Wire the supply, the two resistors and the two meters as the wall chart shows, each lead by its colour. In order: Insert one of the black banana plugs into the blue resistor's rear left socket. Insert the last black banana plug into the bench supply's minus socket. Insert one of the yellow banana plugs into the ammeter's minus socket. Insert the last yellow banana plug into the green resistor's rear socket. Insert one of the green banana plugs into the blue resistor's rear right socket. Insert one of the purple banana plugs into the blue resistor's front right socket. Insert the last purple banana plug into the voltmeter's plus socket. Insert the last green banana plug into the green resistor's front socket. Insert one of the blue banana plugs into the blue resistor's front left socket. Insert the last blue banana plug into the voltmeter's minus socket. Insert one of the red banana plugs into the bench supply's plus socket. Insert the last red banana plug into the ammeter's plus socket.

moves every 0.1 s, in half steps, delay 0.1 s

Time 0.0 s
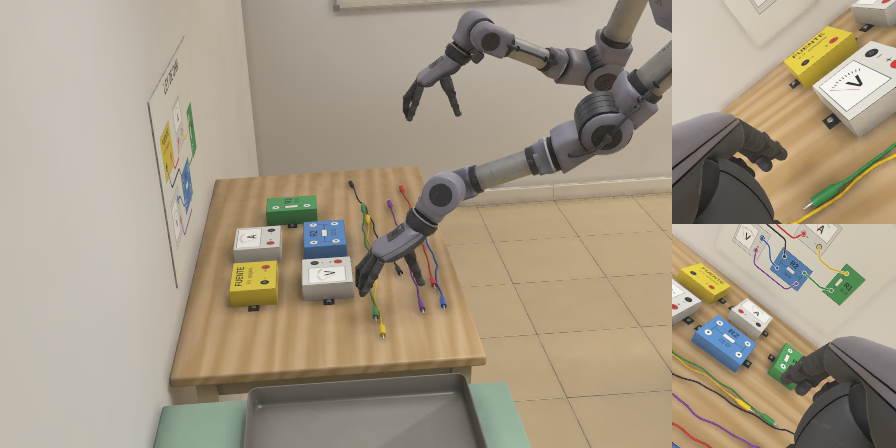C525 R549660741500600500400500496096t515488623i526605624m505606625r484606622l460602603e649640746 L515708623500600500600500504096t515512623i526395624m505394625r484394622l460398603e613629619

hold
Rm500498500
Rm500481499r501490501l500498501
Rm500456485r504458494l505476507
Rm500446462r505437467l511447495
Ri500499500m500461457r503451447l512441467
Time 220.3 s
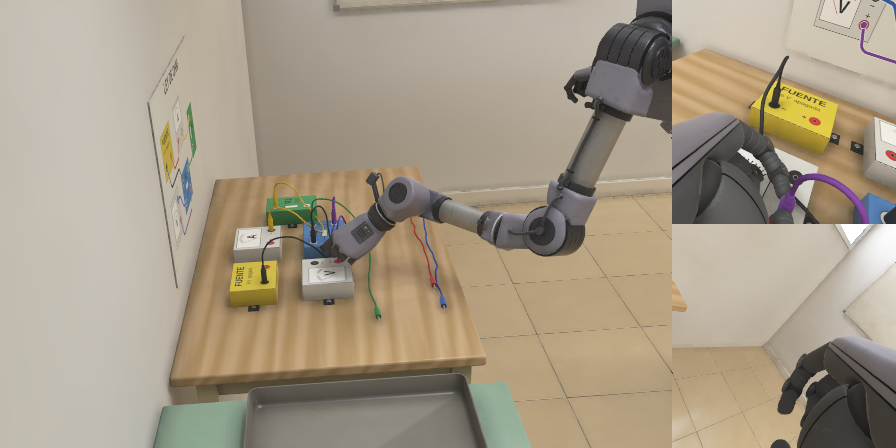C525 R653677796492597521445478580010t516528609i522564610m505543574r489540566l473537560e714683718 L487712670467571562577483561000t514466608i522445609m505455562r488457555l472460551e592678611

Lt502492497i499508496
hold
L500502500
hold
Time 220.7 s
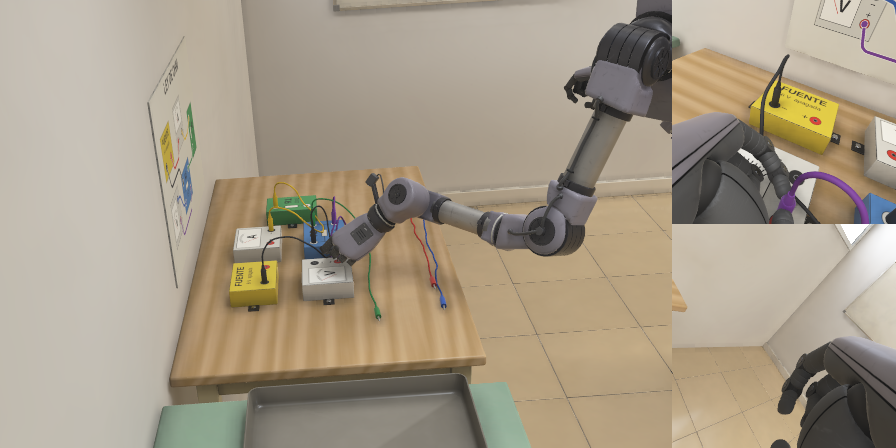C525 R653677796492597521445478580010t516528609i522564610m505543574r489540566l473537560e714683718 L487712670467571562577483561000t514466608i522445610m505455562r488457555l472460551e592678611

Lt502491496i499509495
Lt502492497i499508496
Lt503490496i499510494
L501506502t503488495i499511493
L503510500t503486494i499513492
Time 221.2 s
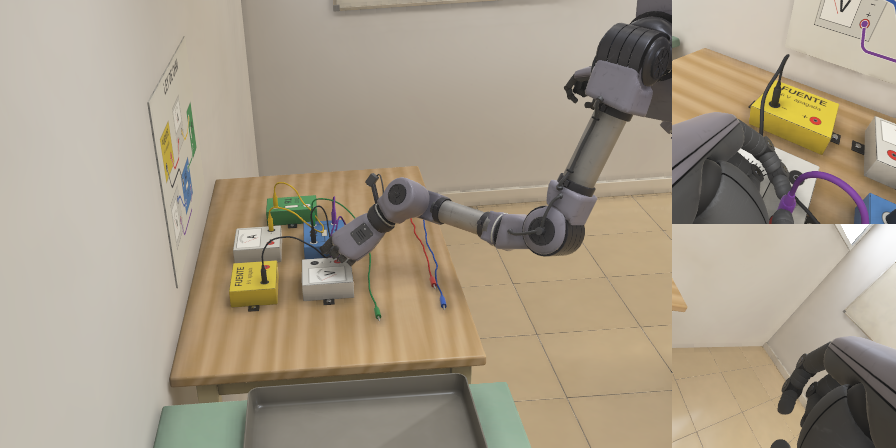C525 R653677796492597521445478580010t516528609i522564610m505543574r489540566l473537560e714683718 L487712670467571562577483561000t514466608i522445610m505455562r488457555l472460551e592678611

L503514500t504484493i499514491
L504516499t504483491i499516489
hold
Lt504483491
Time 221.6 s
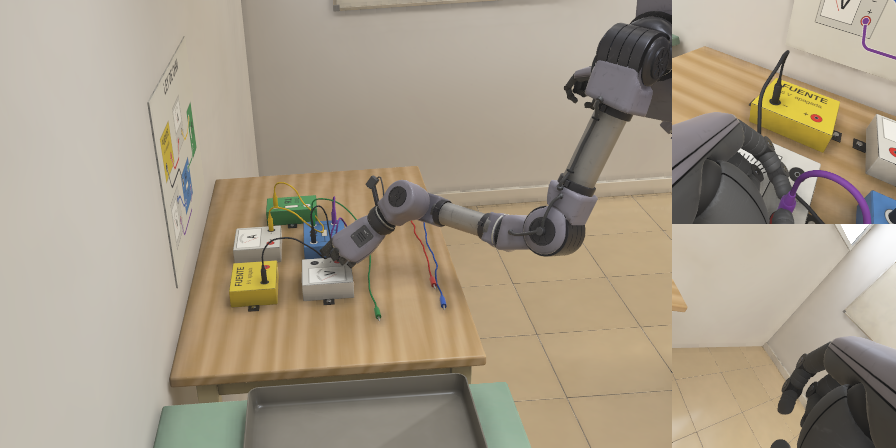C525 R653677796492597521445478580010t516528609i522564610m505543574r489540566l473537560e714683718 L487714670466571562577483561000t514465608i522445610m505455562r488457555l472460551e592679612

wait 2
L500502500t504483492
L500498500t503489495i500509494m500501504r500501503l500501502
Lt502499499i500499498m500500507r500501506l500501504
Lt502504500i501493499m500501510r500502509l501503506
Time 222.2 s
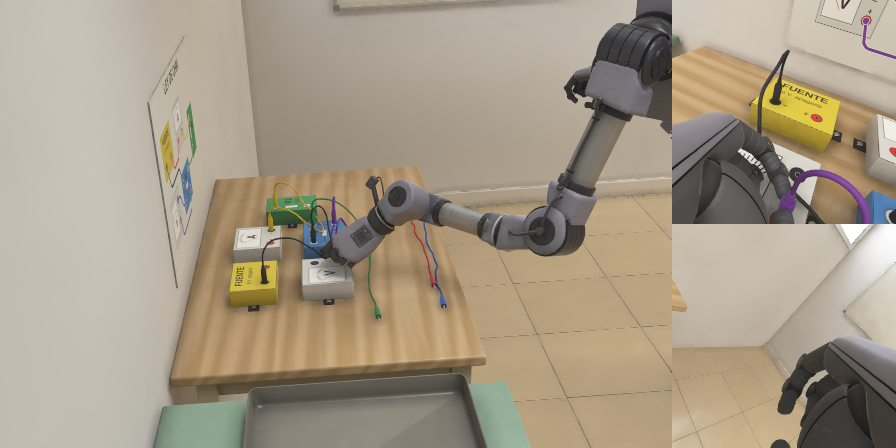C525 R653677796492597521445478580010t516528609i522564610m505543574r489540566l473537560e714683718 L487714670467571562577483561000t514465608i522445610m505456563r488457556l472460551e592679612

L500496500t501505501i501492500r500502507l501502506
L498490501499500498500t501505501i501493501m500500505l500501505
L500480503492506496500t500502500i500498500m500500502r500500502
L499468506485514494500t500495500i500502500r500500501
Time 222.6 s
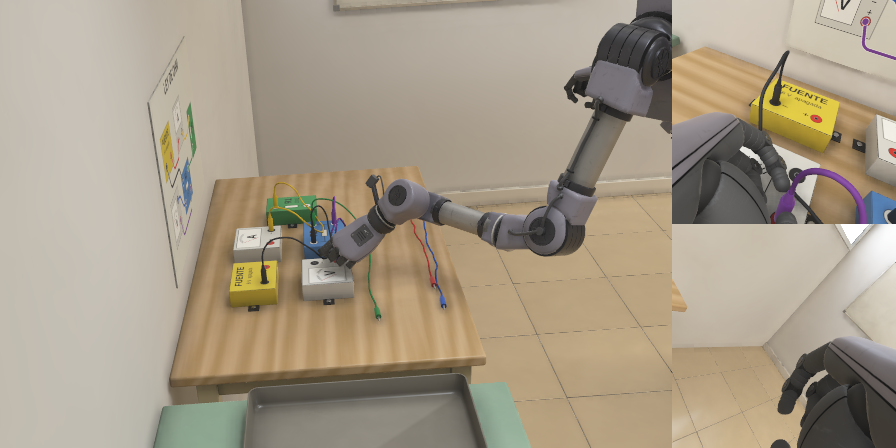C525 R653677796492597521445478580010t516528609i522564610m505543574r489540566l473537560e714683718 L487713670467572562577483561008t516469609i522437610m505457574r489460565l473463559e592678612

L500474503t500492500i500505500
L498488501496504498500t500494500i500505500
Li500505500
L501502502i500505500
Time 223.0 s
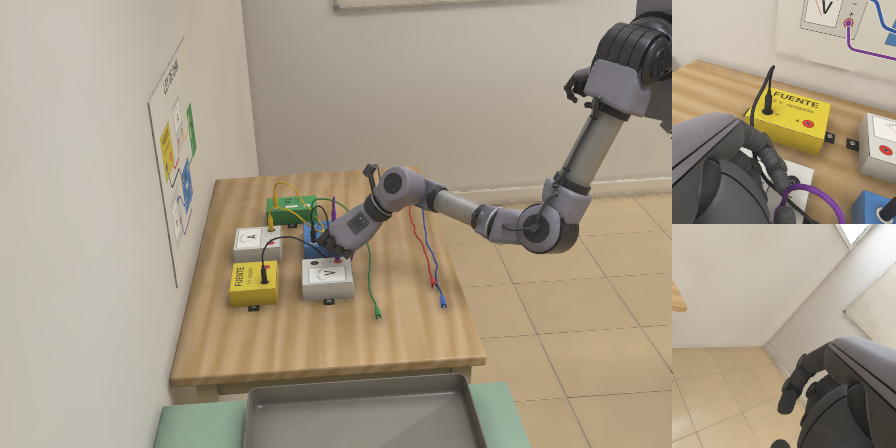C525 R653677796492597521445478580010t516528609i522564610m505543574r489540566l473537560e714683718 L487708670473577558580485558000t516464609i522441610m505457574r489460566l473463560e589677612

L500504500t500498500i500505500
L500506500t500497500i500505500
Lt500496500i500505500
L500506500i500505499
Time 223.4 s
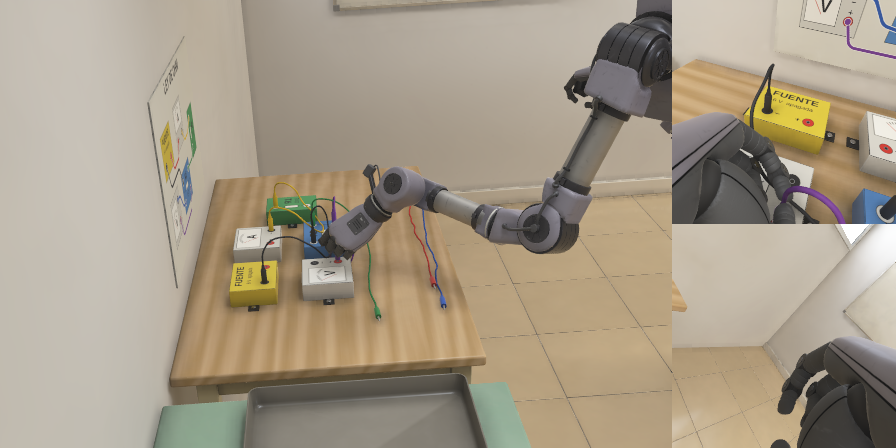C525 R653677796492597521445478580010t516528609i522564610m505543574r489540566l473537560e714683718 L487709670473577558580485557000t516462609i521447610m505457574r489460566l473463560e589677612

L503512500t500496498i500504498l500500499
L503518500t501488493i499511493m500500497r500500497l500500498
L506524498t503481489i499517488l500500497
L508528497t503480488i499518487m500500497r500500497
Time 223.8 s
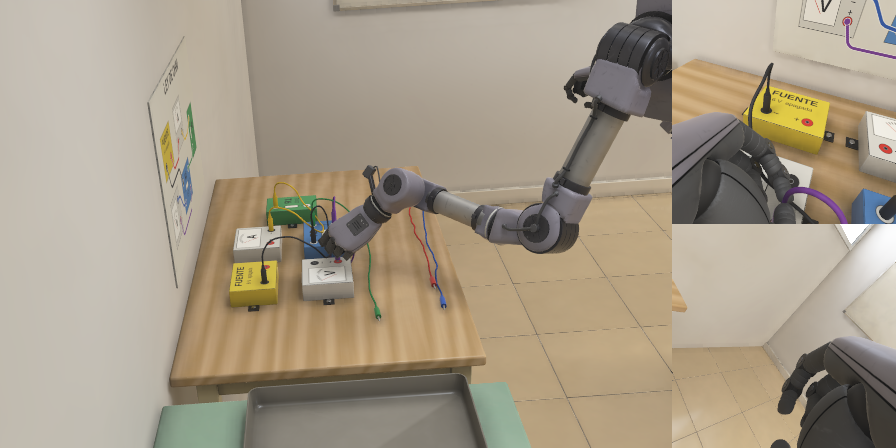C525 R653677796492597521445478580010t516528609i522564610m505543574r489540566l473537560e714683718 L487710671473576558581485557000t516462608i521448609m505457574r489460565l473463559e589677612

L509530495m500500497r500500497l500500498
L509534495t502482491i499515490m500500497r500500497l500500498
L509536495m500500497r500500497l500500498
L511538494t502482491m500500497r500499497l500500498
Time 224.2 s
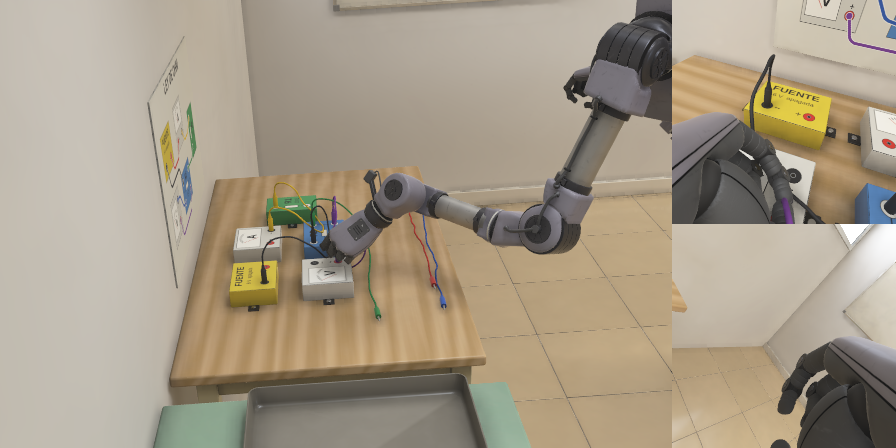C525 R652677796492597521445478580010t516528609i522564610m505543574r489540566l473537560e715683718 L487712671472576559581485557000t517460606i521450607m505456569r489460561l473463556e590678612

L514538495m500500497l500499498
Lm500500497r500499498l500499498
Lm500500497r500499498l500499498
Lm500499498l500499498
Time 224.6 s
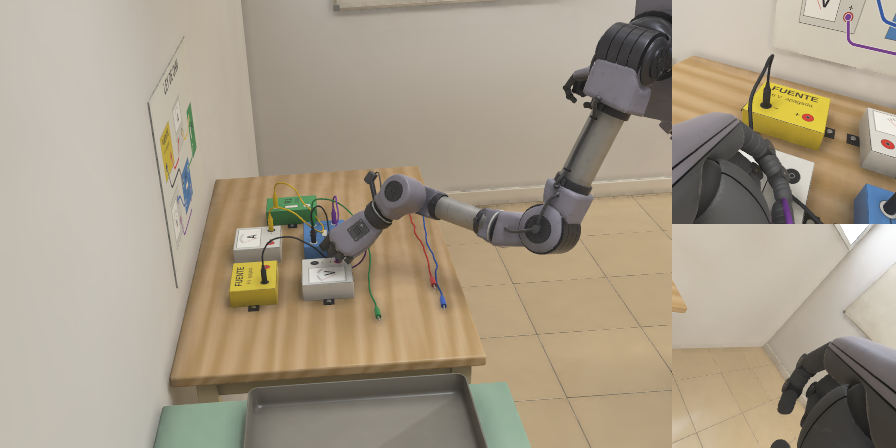C525 R652677796492597521445478580010t516528609i522564610m505543574r489540566l473537559e715683718 L487712671472576559581486557000t517460606i521450606m505456565r488459558l473462553e591678612

L512534493r500499499
L509520495t500488496i499508496m500500502r500500502l500500501
L505504496t499501501i500496501m500500506r500501505l500501505
L503500498t498510502i501487503m500500506r500502508l501502506
L504500495t498512502i501486503m500500506r500502507l500501505
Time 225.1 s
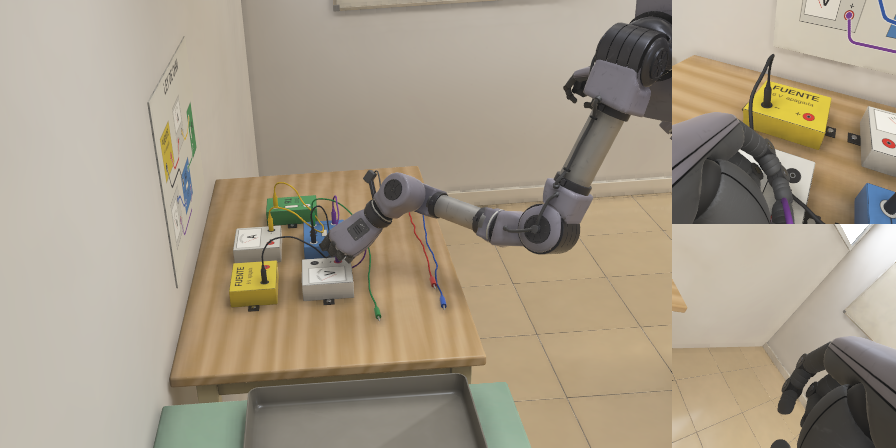C525 R652677796492597521445478580010t516528609i522564610m505543574r489540566l473537560e714683718 L487712671473576558581485557000t517460606i521449607m505456566r488458559l473462554e590678612

L508486484t499511502i501488502m500500505l500500504
L512466470497500500500t500504501i500496501r500500502
L525448460485506497500m500500502l500500501
L540440457469512496500i500501500
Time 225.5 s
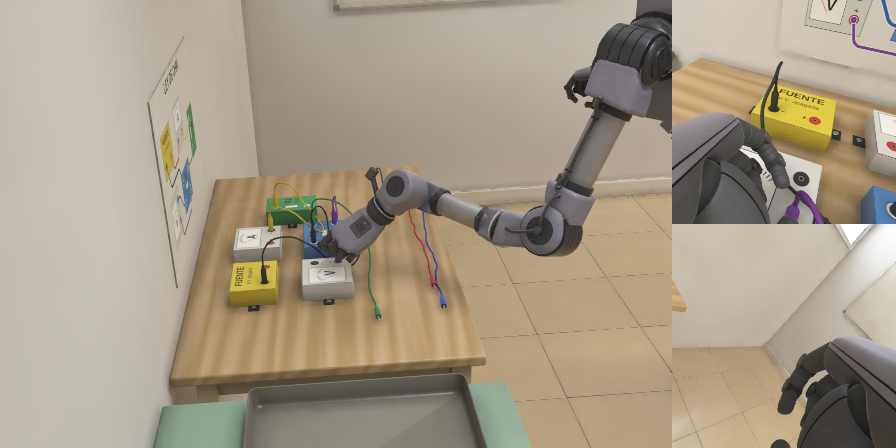C525 R653677796492597521445478580010t516528609i522564610m505543574r489540566l473537560e714683718 L489709667473577558580485558012t515473608i523434610m505456573r489460566l473462560e590677608

L564458456458514495500t500499500
L587490453454516493500
L601510455451518492500i500501500
L603514453451518492500
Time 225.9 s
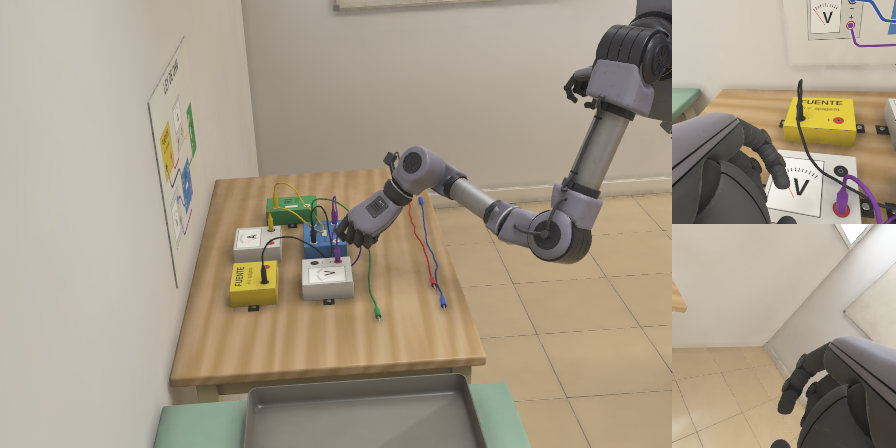C525 R653677796492597521445478580010t516528609i522564610m505543574r489540566l473537560e714683718 L502701657481591537585497553011t515472609i523435610m505456574r489460566l473462560e593677600

L600516456451516492500
L601518455448516492500
L601518455448518492500
L601516455450518491500
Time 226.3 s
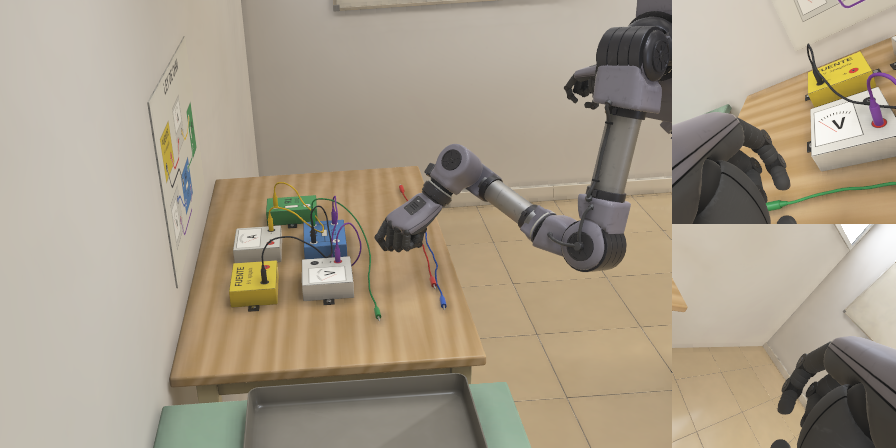C525 R653677796492597521445478580010t516528609i522564610m505543574r489540566l473537560e714683718 L524704646488599504591509541010t515471609i522436610m505456574r489460566l473462560e610682600

L603516453450516491500
L603518456451516492500
L597522458452516494500
L586524461455514494500
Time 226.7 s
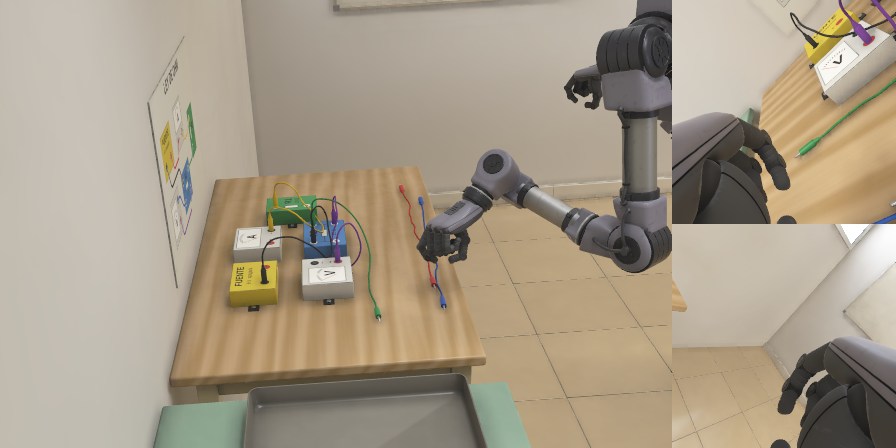C525 R653677796492597521445478580010t516528609i522564610m505543574r489540566l473537560e714683718 L545707635492595470596516524010t515471609i522436610m505456574r489460566l473462560e633683604

L560534474465512494500
L529540488476508496500
L508526497489504499500
hold
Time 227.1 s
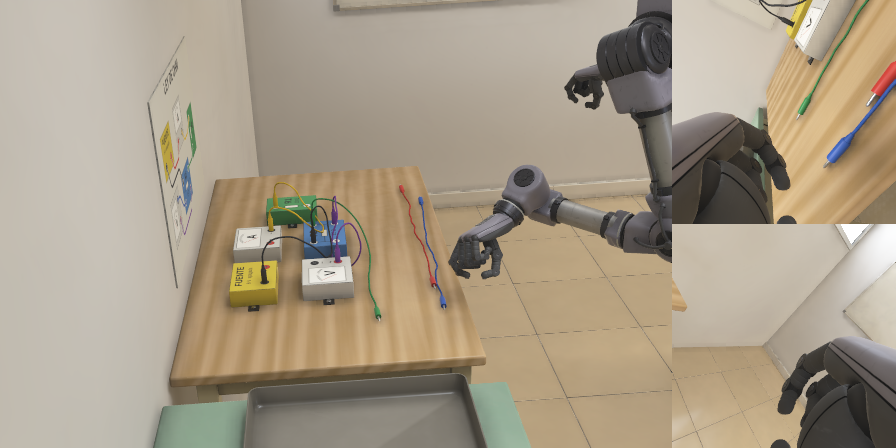C525 R653677796492597521445478580010t516528609i522564610m505543574r489540566l473537560e714683718 L558713629492585447598517511010t515471609i522436610m505456574r489460566l473462560e650680607

hold
hold
hold
hold
B502503500
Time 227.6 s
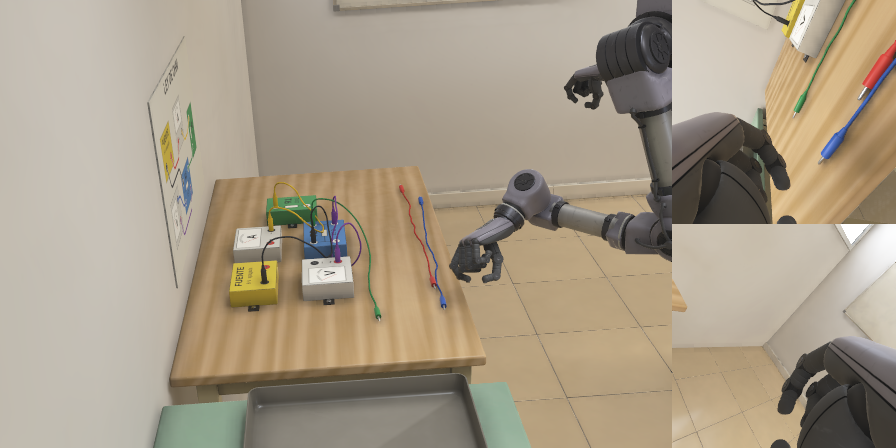C525 R653677796492597521445478580010t516528609i522564610m505543574r489540566l473537560e714683718 L559714629491584446598517511010t515471609i522436610m505456574r489460566l473462560e650680607

B509510500
L497500500 B519521500
B528531499
B535539499
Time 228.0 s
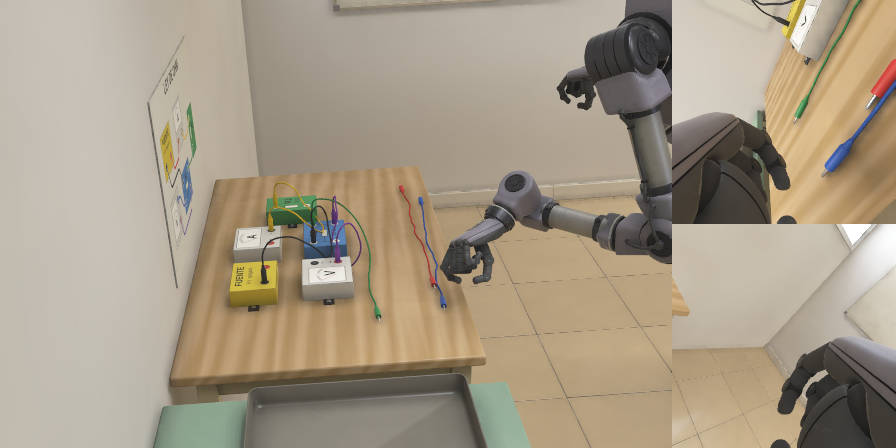C525 R645677796492597521445478580010t516528609i522564610m505543574r489540566l473537560e709683718 L551715628491584446598517511010t515471609i522436610m505456574r489460566l473462560e645680606

B539544499
B541546499
B540545499
B535540499
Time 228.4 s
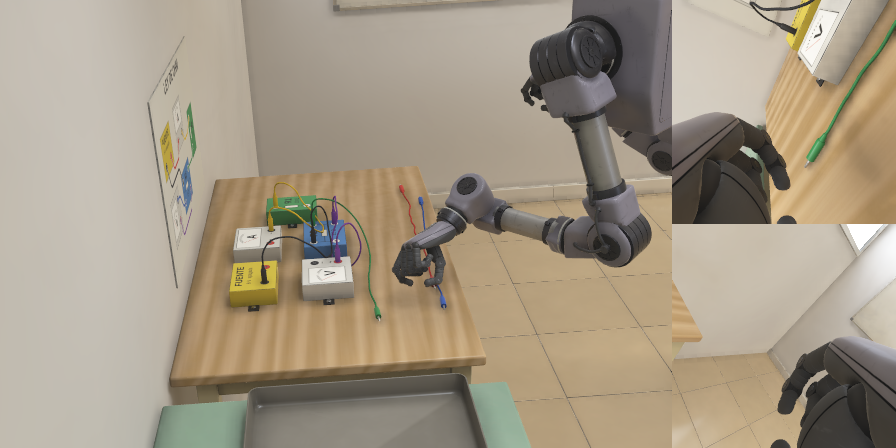C525 R620677795492597521445478581010t516528609i522564610m505543574r489540566l473537560e685683717 L525715628491584446598517510010t515471609i522436610m505456574r489460566l473462560e621680606

B528532499
B520522500
B511512500
hold
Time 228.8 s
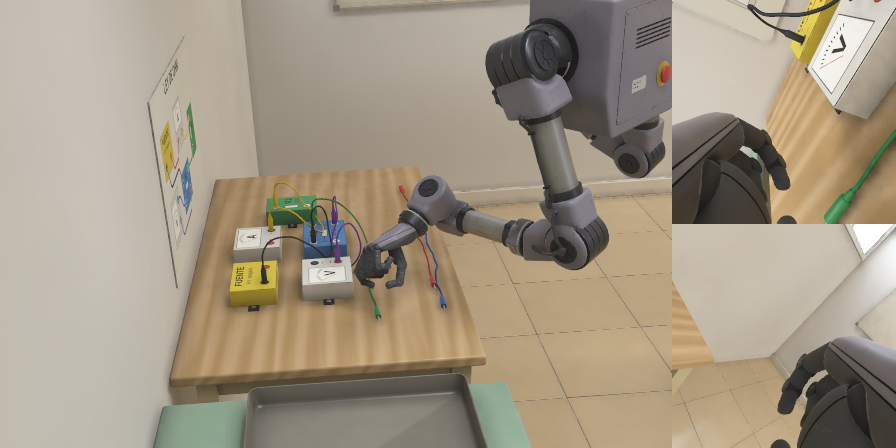C525 R603677794492597521445478581010t516528609i522564610m505543574r489540566l473537560e666683716 L508714627491584446598517510010t515471609i522436610m505456574r489460566l473462560e601680605

hold
hold
hold
hold
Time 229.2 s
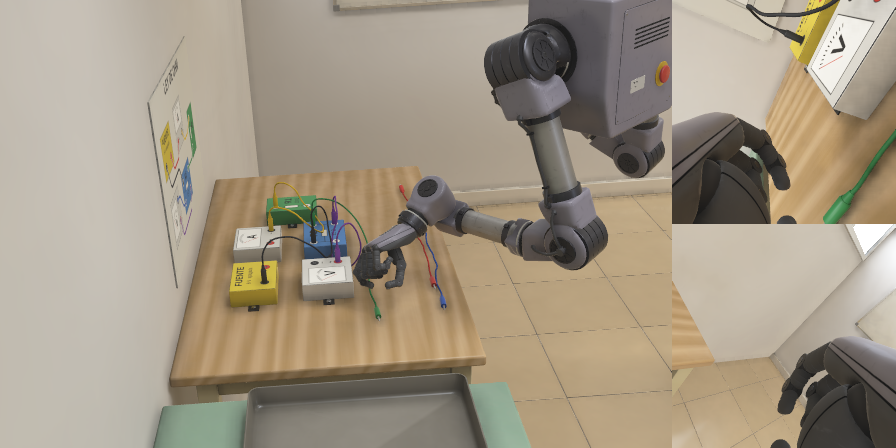C525 R604677794492597521445478581010t516528609i522564610m505543574r489540566l473537560e665683716 L509715628491584446598517510010t515471609i522436610m505456574r489460566l473462560e600680605

hold
L500502500
L497510500494496502500
L496522498487490503500
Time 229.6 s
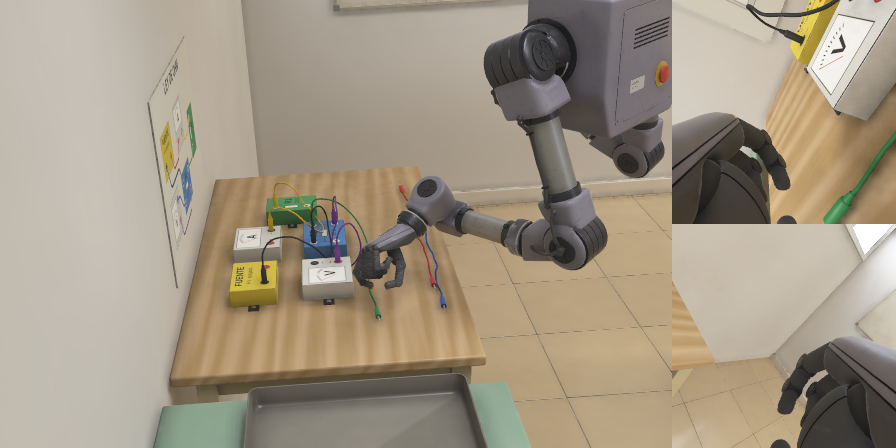C525 R604677794492597521445478581010t516528609i522564610m505543574r489540566l473537560e665683716 L509715627491584446598517510010t515471609i522436610m505456574r489460566l473462560e600680605

L497532500481484502500
L496538498477480503500
L496538501477482503500
L496536501480484503500
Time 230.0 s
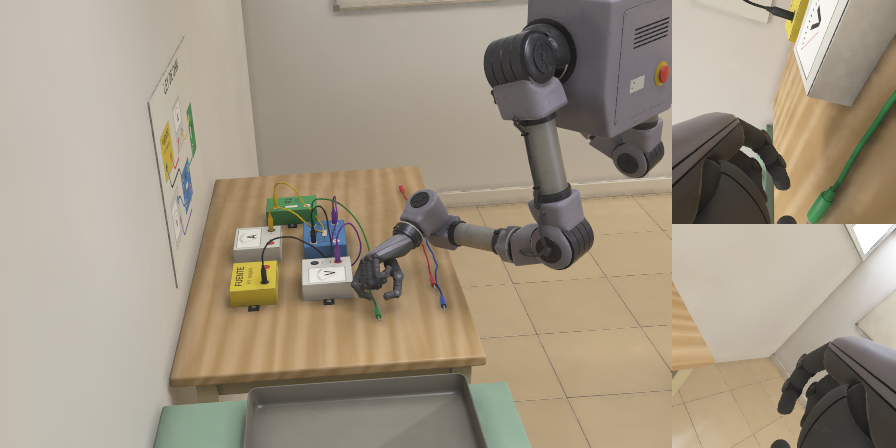C525 R604677794492597521445478581010t516528609i522564610m505543574r489540566l473537559e665683716 L508722627497575434596521519010t515471609i522436610m505456574r489460566l473462560e595682610

L500528500486488501500
L500522500491492502500t501499500i500502500
L500518500t500496500i499505500
L500516500t500496500
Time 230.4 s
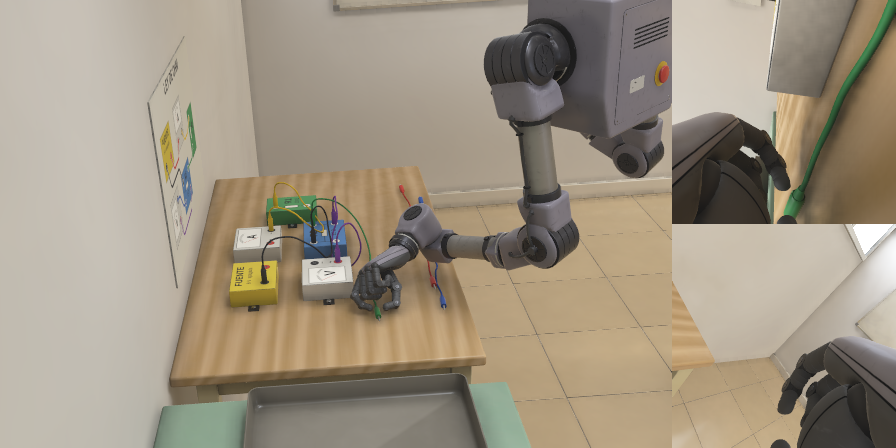C525 R604677794492597521445478581010t516528609i522564610m505543574r489540566l473537560e665683716 L508727626501568427594525524009t515471609i522437610m505456574r489460566l473462560e590684614

L500512500t500496500i500505500
Li500505500
Lt502498500i500505500
L503506500t501497500i499506500
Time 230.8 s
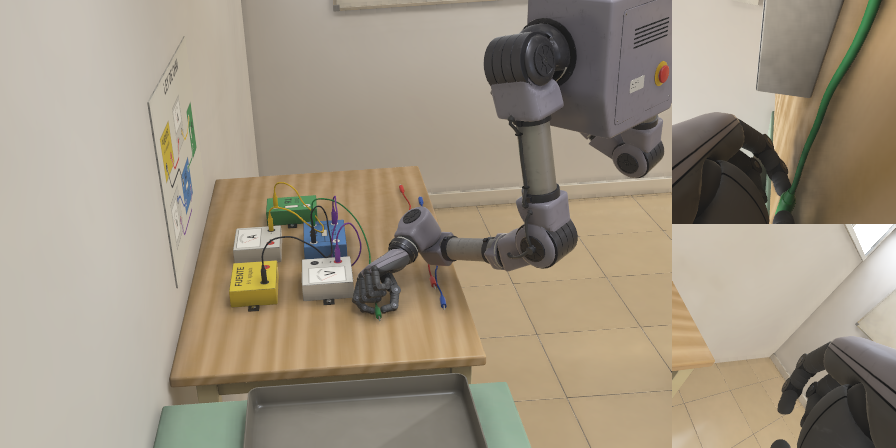C525 R604677794492597521445478581010t516528609i522564610m505543574r489540566l473537560e665683716 L507728626501568427594525524002t514467608i522443610m505456574r489460566l473462560e589684615

Lt501501500i500501499
Lt501498498i500504497m500500499r500500499l500500499
L506506501t502495497i500506496m500500497r500500497l500500497
Lt502493497i500508496
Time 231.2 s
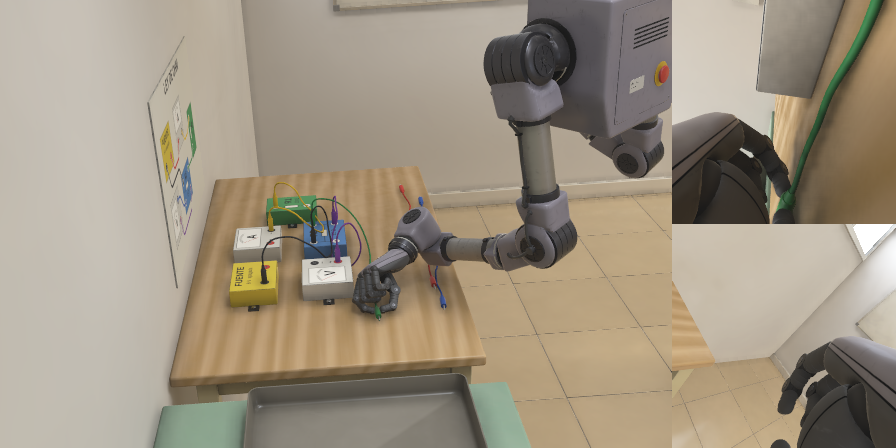C525 R604677794492597521445478581010t516528609i522564610m505543574r489540566l473537560e665683716 L507728626501568427594525525001t515466608i522444609m505456573r489460566l473462559e589684615

Lm500500497r500500497l500500497
L503500500t501492497i499510495m500500497r500500497l500500498
L503482500503502498500t502487494i499514492m500500497r500500497l500500498
L501460502510504497500t503485493i499515490m500500497r500500497l500500498
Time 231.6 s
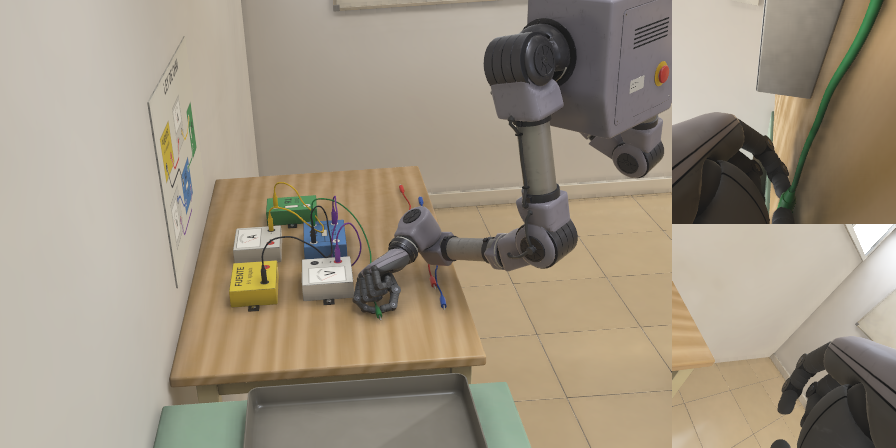C525 R604677794492597521445478581010t516528609i522564610m505543574r489540566l473537560e665683716 L508728627501568427594525524000t515465607i522445609m505456569r489460561l473462555e589684615

L496438508525506496500t502489495i499512493m500500497r500499497l500499498
L492422519538510494500t502491496i499510494m500500497r500499497l500499498
L489414531545512490500t502489495i499512493m500500497l500499498
L485414542548514491500t503487494i499513492m500500497r500499498
